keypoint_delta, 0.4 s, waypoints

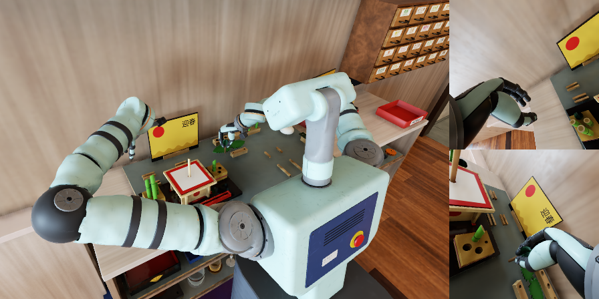R 39 654 856, -1 100 0, -86 -1 50, 0, tips 13 34 103, 20 46 105, 6 41 104. L -266 530 633, 0 100 0, 79 0 -61, 22, tips 13 -22 105, 20 -57 105, 5 -57 105. Base. Camera 1584, 3 62 78, 100 -5 0

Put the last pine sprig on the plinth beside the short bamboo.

R461508452505499499495499500t500505498i500496499m499499500 L501500500496499503503499497t500500500i500501500m500500500 B500501500
